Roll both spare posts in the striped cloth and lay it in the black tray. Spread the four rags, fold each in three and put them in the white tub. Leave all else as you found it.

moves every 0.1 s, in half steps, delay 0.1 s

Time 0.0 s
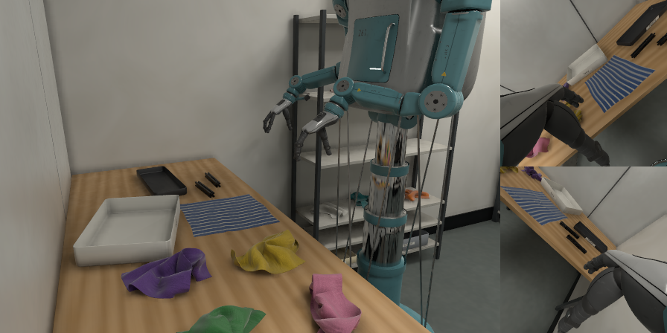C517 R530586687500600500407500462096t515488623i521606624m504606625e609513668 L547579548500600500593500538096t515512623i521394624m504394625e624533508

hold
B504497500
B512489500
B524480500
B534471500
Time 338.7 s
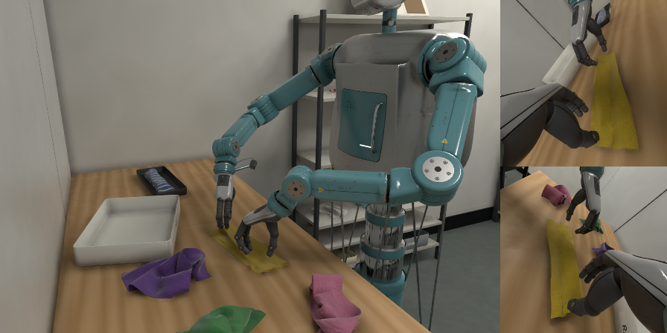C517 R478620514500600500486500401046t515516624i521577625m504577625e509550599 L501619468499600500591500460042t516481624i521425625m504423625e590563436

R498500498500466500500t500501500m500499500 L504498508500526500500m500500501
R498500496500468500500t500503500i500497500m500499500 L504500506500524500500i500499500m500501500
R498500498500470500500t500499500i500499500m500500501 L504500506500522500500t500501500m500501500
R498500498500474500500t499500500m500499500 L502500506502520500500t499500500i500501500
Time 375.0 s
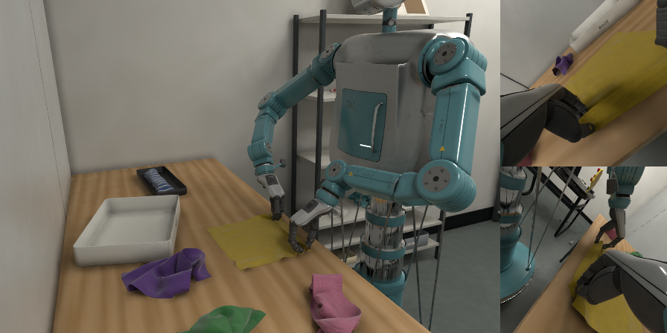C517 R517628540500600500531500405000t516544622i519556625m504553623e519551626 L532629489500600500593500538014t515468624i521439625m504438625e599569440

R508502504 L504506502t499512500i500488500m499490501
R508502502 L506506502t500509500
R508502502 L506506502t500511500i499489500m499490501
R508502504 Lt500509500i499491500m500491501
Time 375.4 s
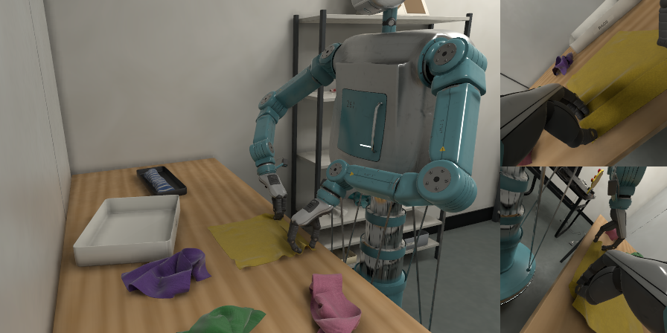C517 R518628540500600500531500405000t516544622i519556625m504553623e520551627 L533629490500600500593500538033t515478624i521429625m504431625e599569440

R508500504 L504506500t500508500i499492500m500490501
R506500504 L504506500500500500500t500508499i500492499m500488500
R506502504 L504506500t500506500i500494500
R506502504 L504506500t501507500i500494500m500489500
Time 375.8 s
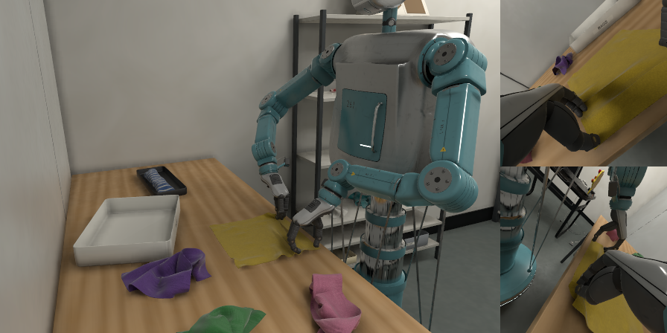C517 R520628541500600500531500405000t516544622i519556625m504553623e520551627 L534629490500600500593500538051t515487624i520419625m504423625e600569440

R506502504 L504504502t500502501i500499501m500495501
R506502504 L504504502t500498500i500502500m500498500
L504504502t500498500m500501500
L504506502t500499500i500502500m500502500
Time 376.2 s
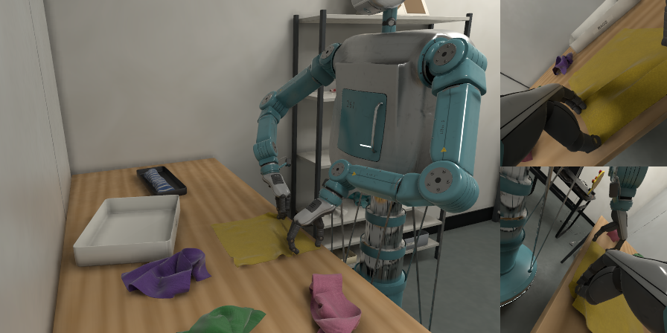C517 R521628541500600500531500405000t516544622i519556625m504553623e521551628 L534629490500600500593500538058t515489624i521415625m504416625e600570440

R502504500 Lt500501501m500501501
R500506500t502518492 Lm500501501
R500506502t501513495i501487495m500498499 Lt500502501
R498506506t500500499i502496499m500503501 Lt500503500
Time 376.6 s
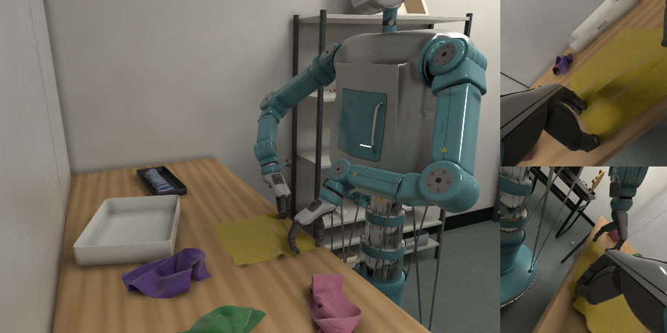C517 R521629542500600500531500405000t516544622i519556625m504553623e521551628 L535629490500600500593500538054t515487624i521417625m504417625e600570440

R498506508t499491502i502503500m500507502
R496506508t499490502i502503500
R498504508t499486503i501506500m500509502 Lt500503500
R498504508 Lt500503500
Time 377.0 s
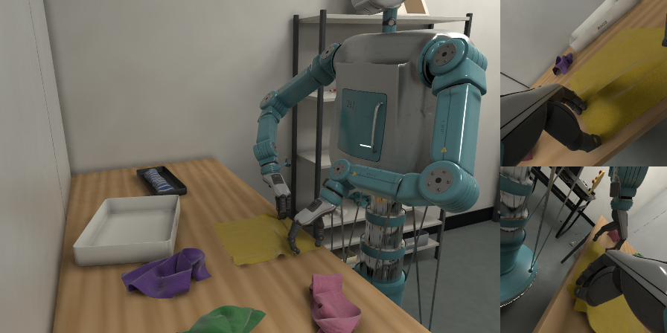C517 R521629542500600500531500405004t515539623i521559625m504558625e521551629 L534629490500600500593500538055t515488624i521418625m504418625e600570440

R498506508t500485502i501508500m500510501 Lm500500501
R496506508t500489501i500504500m500506500
R496506508t500484500i500505500m500510500
R496506508t500487500i499501500m500506500
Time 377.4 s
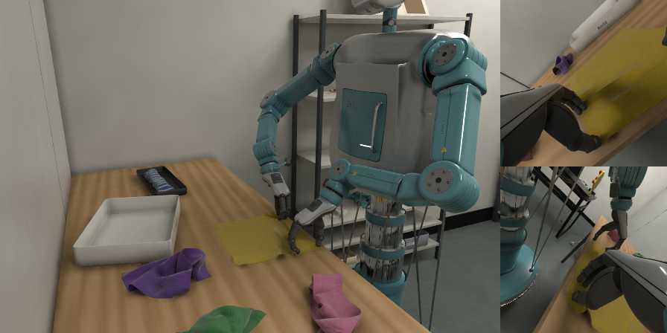C517 R521628544500600500531500405021t515530624i522566625m504566625e521550630 L534629490499600500593501538056t515489624i521418625m504418625e600570440

R496506508t501484500i500505500m500509500
R496504508t501487500i500505500m500508500
R496504508t500494500i500506500m500509500
R498504506t500501500i500508500m500510500
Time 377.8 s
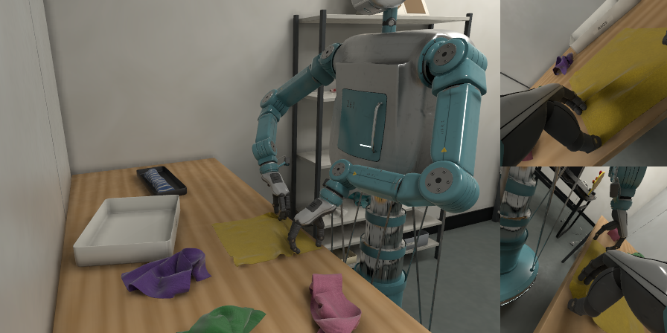C517 R520629545500600500531500405043t515515624i521571625m504574625e522549631 L534629490499600500593501538056t515489624i521418625m504418625e600570440

R498504506t500504500
R498502506i500505500 L502504502t500501500
R498492504m500502501 L504494502
R500480500m500499501 L502482500m500499500
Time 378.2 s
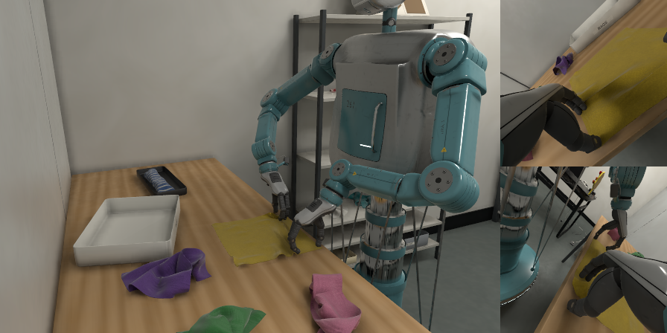C517 R520629547500600500531500405050t516516624i521578625m504583624e522549632 L535629490499600500593501538057t515489624i521418625m504418625e600570440

R498470498i500499500m500495500 L500472500t500499500
R498468498500502500500t499501500i500498500m500498500 L498468500t500497500i500502500m500502499e489490491
R498468498500510500500i500496500m500495500 L498468500t500496500
R496470498500522500500t500502500i500499500m500499500 L496470500t500498500m500502500
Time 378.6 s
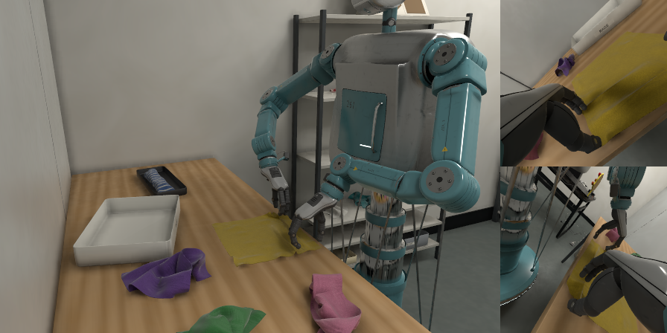C517 R520624547500600500531500405048t515517624i521579625m504580625e521547633 L535624490500600500593500538056t515489624i521418625m504417625e600569439

R492472498500530500500t501509499i500495499m500497499 L494472498t500497500i500502500
R488474497500536500500t500501500i500498500m500496500 L492474498t500490499i500507500m500503500
R482478495500536500500t500502500i500498500m500498500 L490478497t500496500i500504500m500505500
R478482493500534500500t499497501 L488482495t500494500i500504500m500503500
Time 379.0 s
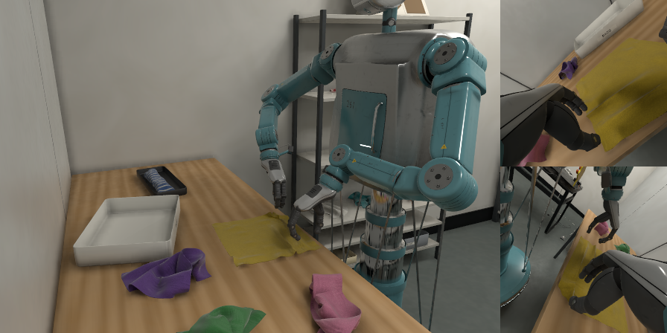C517 R518618547500600500511500401039t516522624i521575625m504577625e523545637 L534618490500600500593500538049t515484624i521421625m504420625e598567437

R478488493500532500500t500500501 L486486495t500500501
R482492493500526500500t500505500i500497500m500499500 L488490495t500498500i500502500m500501500
R490496497500516500500t500499500i500500501 L492494496t500491498i500507499m500504499
R496498498t500498500 Lt500498500i500501500m500501500
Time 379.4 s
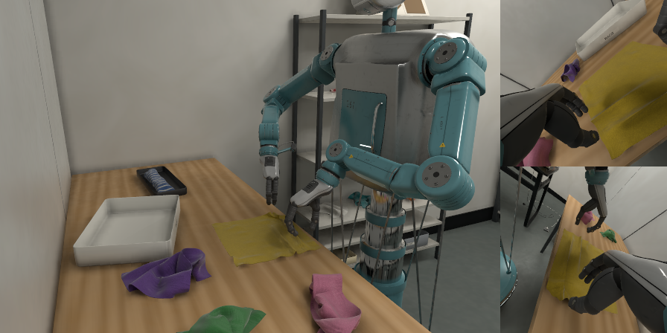C517 R514615545500600500489500401039t515521624i521574625m504576625e525546638 L531615489500600500593500538041t515480625i521425625m504423625e596566437

Ri500501500m500499500 L500500500t500502500m500501500
R500500500
hold
hold
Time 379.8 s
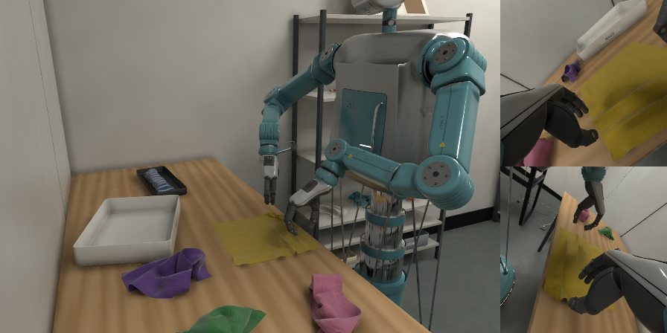C517 R513614545500600500486500401040t515520624i521574626m504575625e525547638 L531614489500600500593500538037t515478624i521427625m504425625e596566437

R488500495500508500500 L488500497
R476500491500518500500 L476500491t500501500i500499500
R467502488500524500500 L467502488500502500500
R463504488500526500500 L465502488
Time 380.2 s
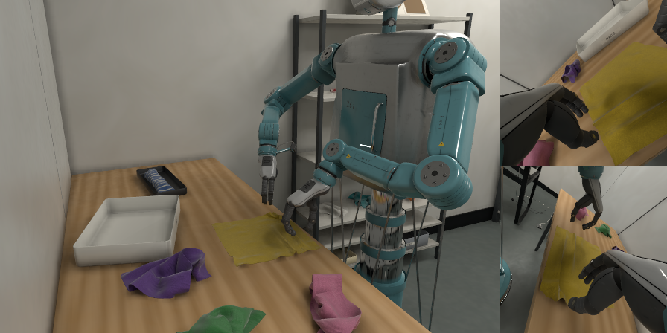C517 R511614544500600500480500402040t515519624i521574625m504574625e525548637 L529614488500600500593500538040t515480624i521426625m504425625e595566437

R463504486500528500500e497514484 L465502488e478490499
R461504488500532500500t500499500i500501500m500501500 L463504488500502500500
R461504486500532500500 L463506488
R463508488500534502500 L463506488t500501500i500499500m500499500
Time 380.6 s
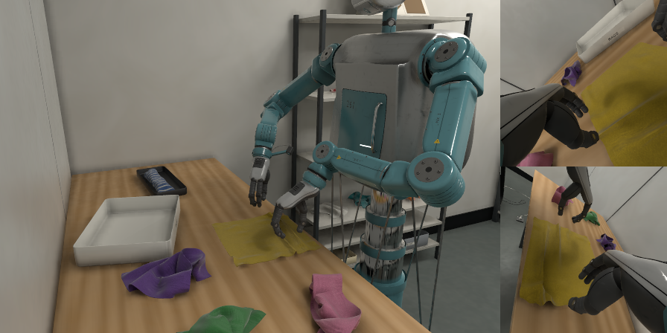C517 R504615542500600500464501407040t515519624i521574625m504574625e525551634 L522615486500600500593500537040t515481624i521426625m504425625e591564437

R465508486500536502500 L465508488500502500500
R465508488500536500500 L467510488
R467510488500536500500 L469510490500502502500
R471512489500538502500t500499500i500501500 L472512491500502502500
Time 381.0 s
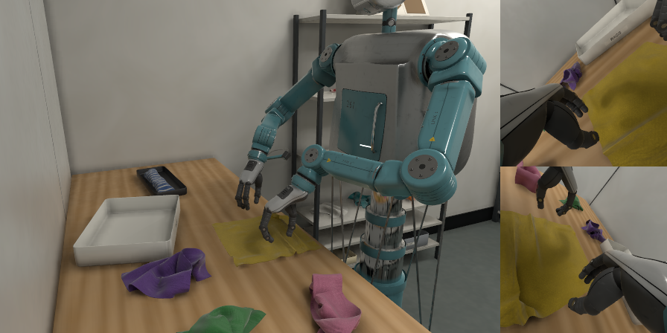C517 R497616539500600500442500419042t515519624i521575625m504575625e526557628 L515616483501600500593499536042t515481624i521425625m504424625e588563438

R476514491500538502500 L476512491
R478514493500538502500m500501500 L480514493500502500500t500501500i500499500
R482514493500536500500 L482514495
R486514495500536500500 L486514495500502500500
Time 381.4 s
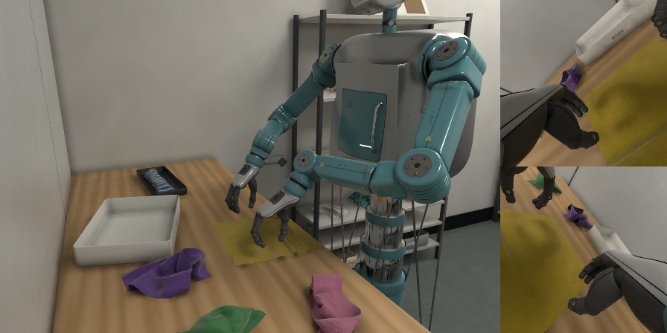C517 R490619537500600500420500440043t515518624i521576625m504576625e529563622 L509619481500600500594500534042t515482624i521425625m504424625e586563439

R490516497500534502500 L490514497
R494516498500532502500 L494516498
R498516498500524500500 L498518500500502500500
R500518498500512500500 L500518500e498500500
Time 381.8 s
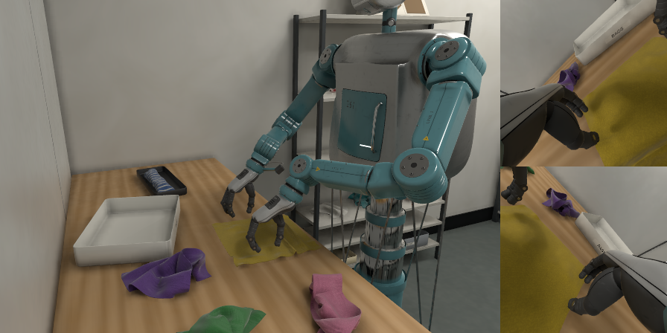C517 R488622536500600500409500459043t515518624i521576625m504576625e533569616 L506622480500600500594500533043t515482624i521424625m504424625e585563441

R500522500 L500520500e498500502
R500524500 L500522500
R500522500500500500500 L502522500
R500518500t500501500i500498500m500498500 L500520500t500498500i500502500m500501500
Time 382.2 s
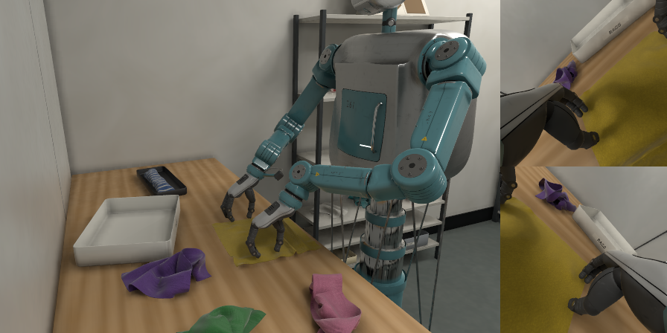C517 R488627536500600500406500467043t515518624i521576625m504576625e534570614 L506627480500600500595500533043t515482624i521424625m504424625e584564441

R502512500t500504500m500499500 L500512500t500496500
Rt500503500m500498500 L502506502t501491499i500506500m500503500
R504506502t501505500i500498500 L504506502t501483497i500510498m500505499
Rt502513498i500492499m500496500 L504506502t502477494i500515497m500508498
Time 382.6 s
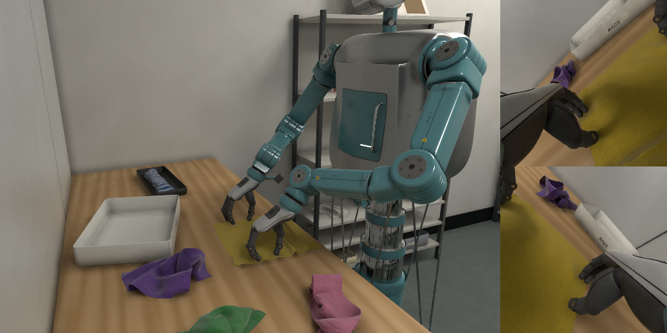C517 R488629536500600500406500467041t514519624i521574625m504575625e535571613 L506629481500600500595500533038t515479624i521426625m504425625e585564442

R504506502t502522495i499486497m500493499 L506506500t502481495i500514497m500508498
Rt503526493i499484496m500491498 Lt501489497m500507499
R504504502t502519494i499487497m500491498 L504502500t500497500
R504502502t501510497m500493499 L504500502t498516506i500492504m500497503
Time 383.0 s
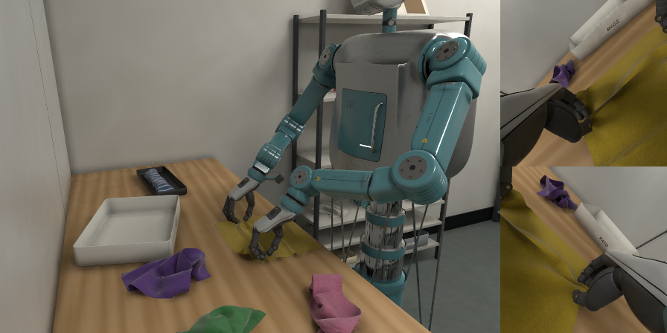C517 R488629536500600500406500467012t516538621i520562623m504568624e535571614 L507629481500600500595500533004t517457619i521441622m504435623e585565442

R504502502t500503500e496496504 Lt498513505i500493503
R504502502t499501501 L502502502t499505503i500497502m500498502
R502502502i500496500m500498501 L502504500t500493499i500503500m500502500
R502502502 L504504500t501492498i500504499m500503500
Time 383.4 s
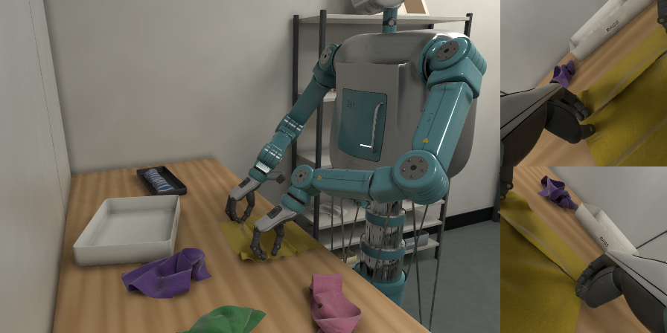C517 R489629536500600500406500467001t517544620i520559623m504562623e535571614 L507629481500600500595500533017t515468624i521438625m504434625e586565442

R502502502t500501500 Lt501492497i500506498m500504499
Rt500503500i500494499m500497500 L504504502t500493498i500505499m500504500
R504504504t500504499 L504504502t501491497i500506498m500504499
Rt500507498i500492498m500496499 L504502502t501488496i500508498m500504499
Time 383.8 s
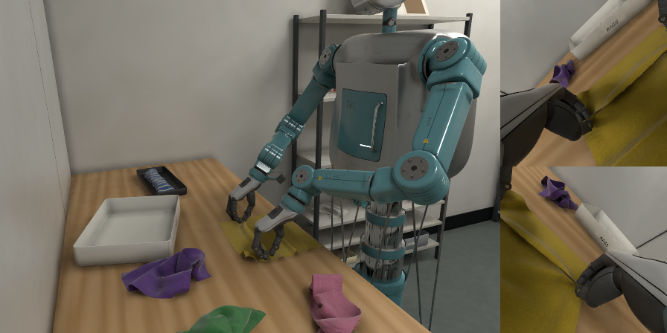C517 R489629536500600500406500467001t517543621i520558624m504560624e535571614 L508629481500600500595500533003t516458621i521443623m504438624e586565442

R504504504t501510496i500490496m500496498 Lt501485493i500511495m500505498
R504502502t501513495i500488496m500495498 L504502500i499511496
R504502502t501515494i500487495m500495498 L504500502t501484493i499512495m500505498
R504500502 L504498502
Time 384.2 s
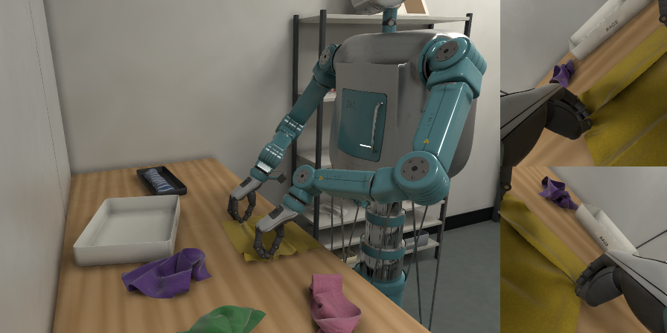C517 R490629537500600500406500467000t517543621i521557624m504558623e535571615 L509629481500600500595500533000t517457621i521443624m504441623e586565442

R502498502t501516493i499486494m500495498 L502498500i500513495
R502498502i499485494 L502496500
Rm501495499
Lt501484493m501505499
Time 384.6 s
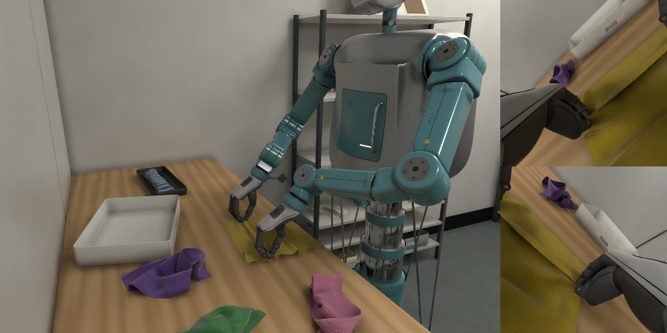C517 R491628537500600500406500467000t517544621i521557624m504556623e535571615 L509629482500600500595500533000t517456621i522443624m504441623e587565441

Rt501516493
R500500500t501517493i498485494m500495498 Li498514495
Lt501483493m500505498
R500488500500500502500i498484494 L500488500500500502500
R500468500t501518492m500494498 L500468500498500504500t501482492i499515494m500506498
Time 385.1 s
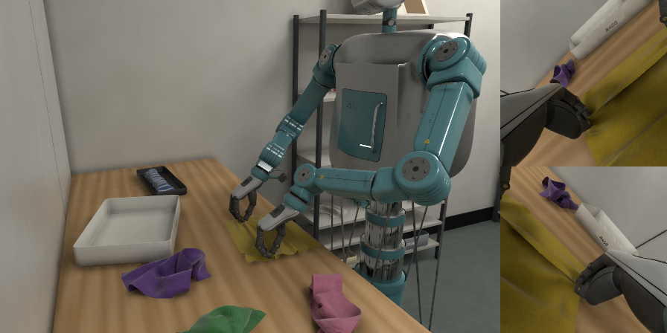C517 R491628537500600500406500467000t517544622i521557625m504555624e536571615 L509628482500600500595500533000t517457622i521443624m505442624e587565441

R500448500498500504500i499483493 L500448500498500504500
R500438500498500506500 L500438500498500504500t502482492e495482482
R500432502498500506500m501494497 L500432500498500506500i500516494e493480480
R500426500498500506500t502519491 L500426500496500506500e493482480
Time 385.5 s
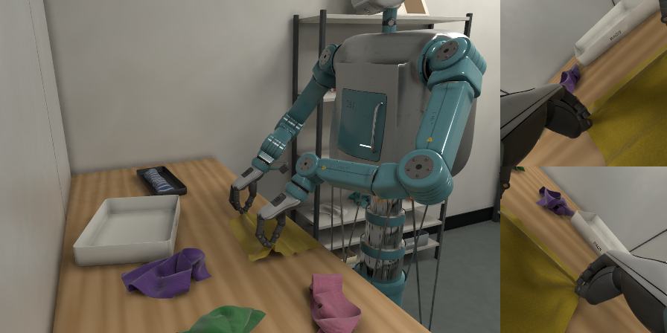C517 R491619537497600499406497467000t516543622i520557625m504555624e534569617 L509619482497600499594503533000t516457622i520443625m504443624e587563439

R500420500498500506500 L500420500496500506500t502481491e491482484
R498416500496500508500 L500416498496500508500m500506497e489480485
R498414500496500508500 L498414498496500508500e487476485
R498414498496502508500 L498414498496500508500i499516493e483476487
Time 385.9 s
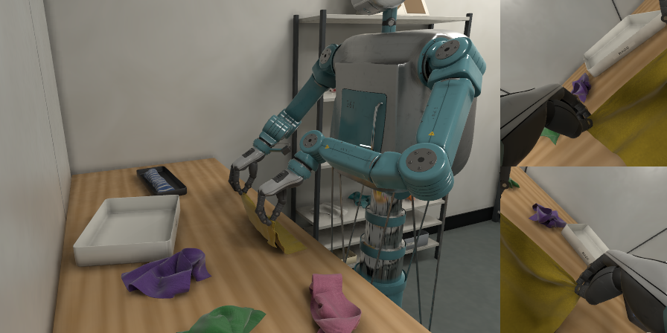C517 R491605537493600498406492467000t516543622i520557625m505555624e531566619 L509605481493600497594508533000t516457622i521443625m504443624e585559435

R498412498499502510500 L496410498497502510500e481474489
R496410498497502510500 L494410498497502510500m500505498e481474489
R496410496497502510500 L494412496497502510500e478472491
R494414496497502510500 L492414496497502510500e476472491
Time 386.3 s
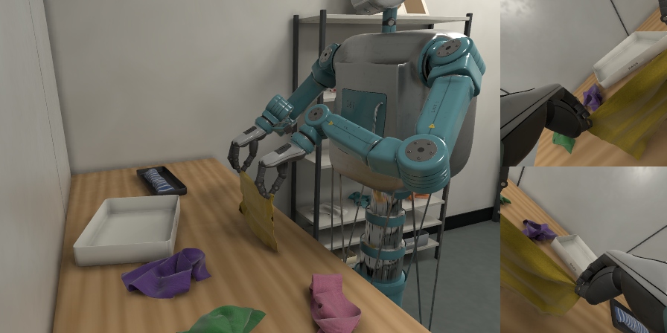C517 R490586537486599495406485468000t516543622i520557625m505555624e526563617 L508586481486599495594515531000t516457622i519443625m504444624e582554432

R492416496497502510500 L490416495497502510500e476470493
R492418496499502510500 L488418495497502510500e476468495
R492422494499502510500 L488422495496500508500e476468497
R492428494498502508500 L490428497498500508500e476470497
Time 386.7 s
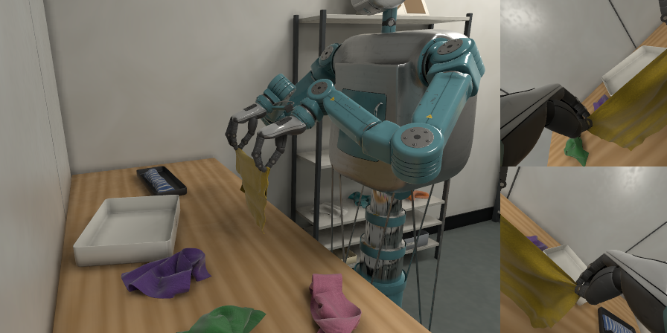C517 R488568536478597493407477470000t516543622i520557625m505555624e520560612 L506568480478597493593523530000t516457622i519443625m504444624e577547431

R492434494496500508500 L490434495498502508500
R494442496496500508500 L490442495496502508500
R496456498 L492456496
R498478498 L496478498
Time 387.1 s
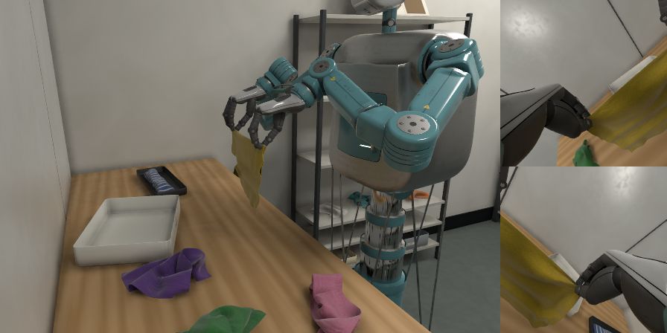C517 R486552535471595491409470472000t516543622i520557625m505555624e514555606 L503552479472595491591530528000t516457622i519443625m504444624e572542430

hold
hold
hold
hold
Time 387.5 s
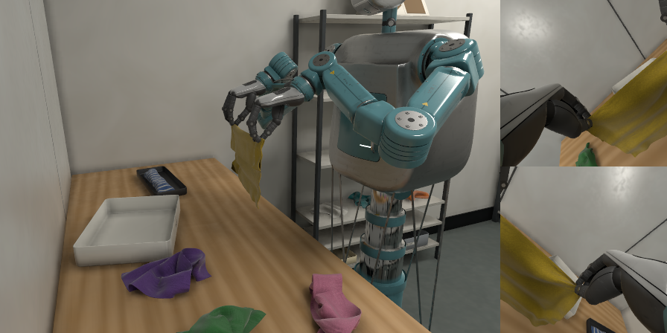C517 R486549535471595491409470472000t516543622i520557625m505555624e513554604 L503549478471595491591531528000t516457622i519443625m504444624e571540430

hold
B501499500
B505493497
B512483491
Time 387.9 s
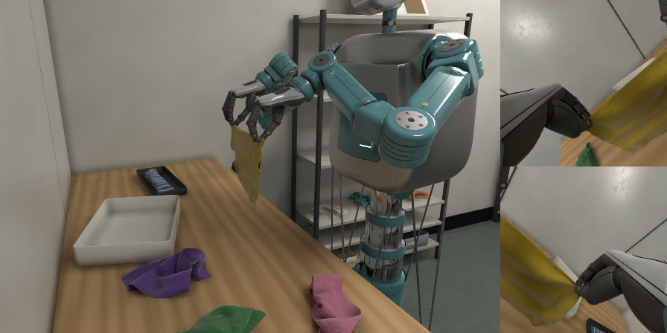C517 R486549535471595491409469472000t516543622i520557625m505555624e513554604 L503549478471595491591531528000t516457622i519443625m504444624e571540430

B520471485
B527461481
B532455478
L498500502 B533452476
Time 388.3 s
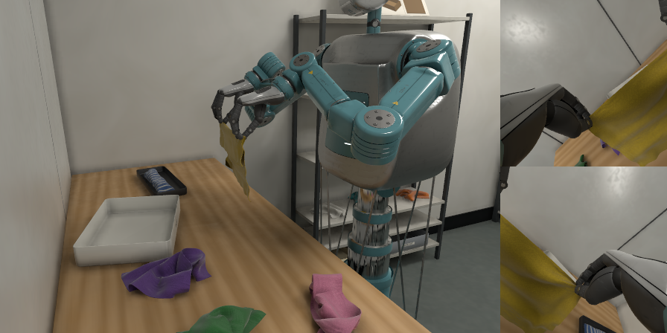C517 R474549547470595492408469475000t516543622i520557625m505555624e504554615 L489549490470595492592531524000t516457622i519443625m504444624e555540439

B532452476
B530457478
B525465482
B518475487
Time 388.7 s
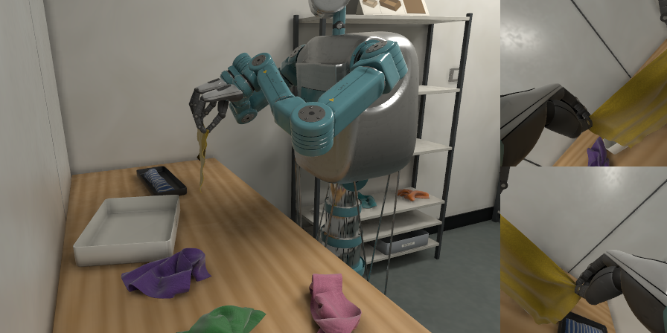C517 R454549571470595494406470482000t516543622i520557625m505555624e489554637 L464549513470595494594531518000t516457622i519443625m504444624e527540457

B509486493
hold
hold
hold
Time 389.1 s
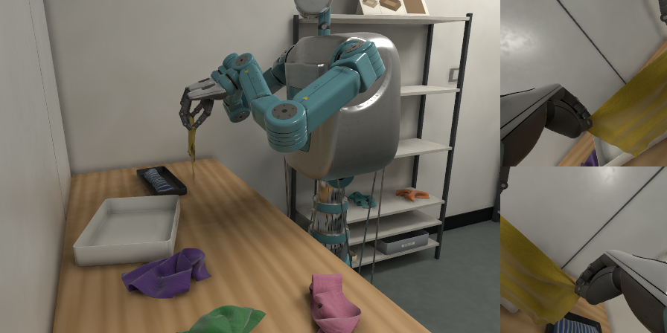C517 R447549580470595495406470484000t516543622i520557625m505555624e484554645 L456549522470595495594530515000t516457622i519443625m504444624e518540464

hold
hold
hold
hold
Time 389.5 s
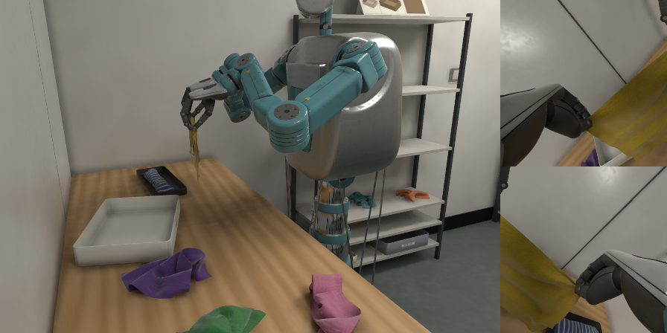C517 R448549579470595495406470484000t516543622i520557625m505555624e484554644 L457549521470595495594531515000t516457622i519443625m504444624e518540464

hold
hold
hold
hold
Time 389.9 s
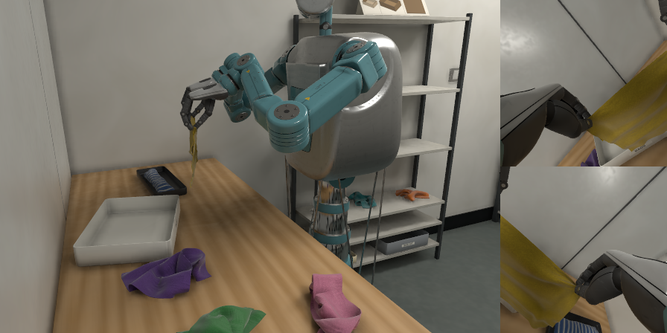C517 R448549579470595495406469484000t516543622i520557625m505555624e484554644 L457549521470595495594531516000t516457622i519443625m504444624e518540464

hold
R500510500e505524490 L500510500e501530512
R498526500e511554477 L498526500e503568524
R498546500e515574471 L498544500e504594532
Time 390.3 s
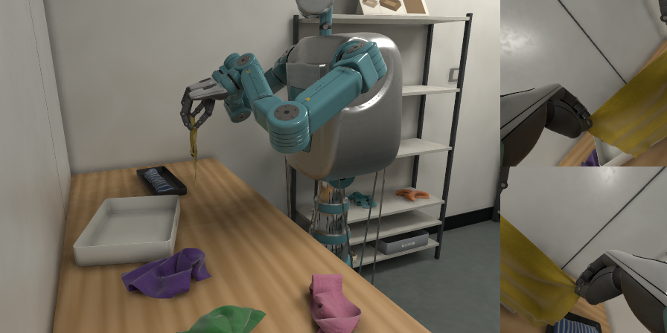C517 R448549579470595495406469484000t516543622i520557625m505555624e485556644 L457549521470595495594531516000t516457622i519443625m504444624e518542465

R498554498e517580473 L498554498e506598532
R500554500e515576475 L500556500e503592528
R502548500e501558488 L500550500500500500500e501582528
R500544500e477526515 L500544500e497576528
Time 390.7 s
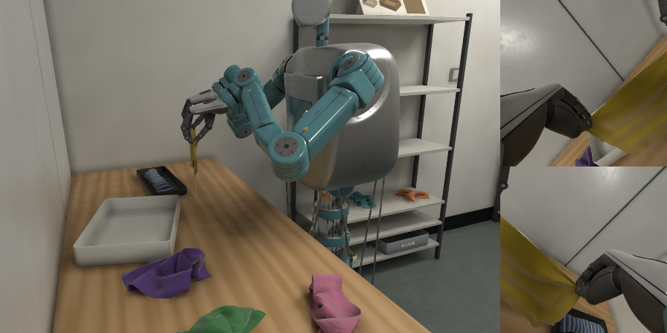C517 R447560579470595495406470484000t516543622i520557625m505555624e488572638 L457561521470595495594530515000t516457622i519443625m504444624e519562471

R500540500e458500536 L500540500e498576530
R500532502e454494530 L500532502e492572534
R502516502e465496516 L502516500e492556536
Re482496505 L502502500e497530526
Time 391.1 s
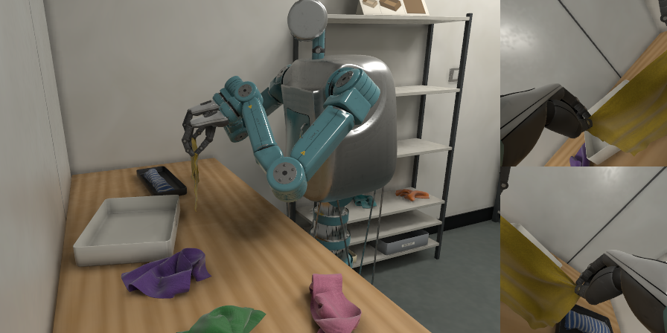C517 R447568579470595495406469484000t516543622i520557625m505555624e481575643 L457568521470595495594530515000t516457622i519443625m504444624e519578477

hold
hold
hold
hold
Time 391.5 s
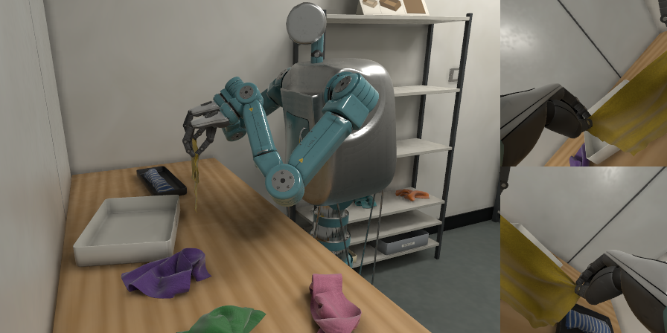C517 R448569579470595495406469484000t516543622i520557625m505555624e479574644 L457569521470595495594531515000t516457622i519443625m504444624e518581481

hold
hold
hold
hold
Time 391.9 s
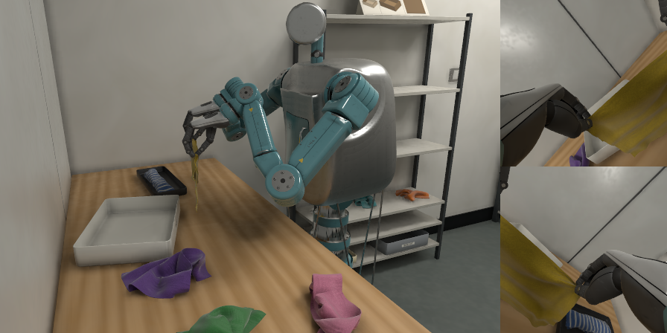C517 R448569579470595495406469484000t516543622i520557625m505555624e479574644 L457569521470595495594530515000t516457622i519443625m504444624e518581480

hold
hold
hold
hold
